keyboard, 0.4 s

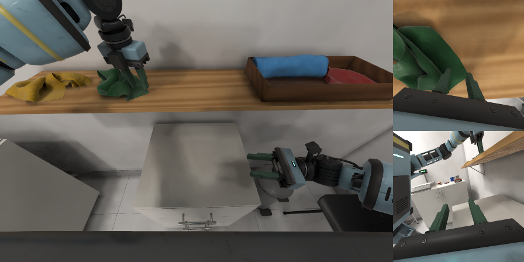R 172 370 187, -100 -1 8, 8 0 100, 46. L -189 225 403, 4 99 12, 97 0 -25, 36. Base. Head 0 49. Camera 1324, 0 75 66, 100 0 0

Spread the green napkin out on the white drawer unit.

L> a2 f12 s1
